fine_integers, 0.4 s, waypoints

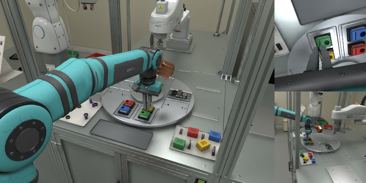R 683 -348 106, 0 0 -100, 38 92 0, 8. Base. Camera -47 -308 647, 84 0 -54, 0 -100 0
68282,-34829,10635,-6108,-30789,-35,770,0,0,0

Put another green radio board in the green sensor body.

68248,-34766,10187,-6033,-30427,-93,0,-1,2,3
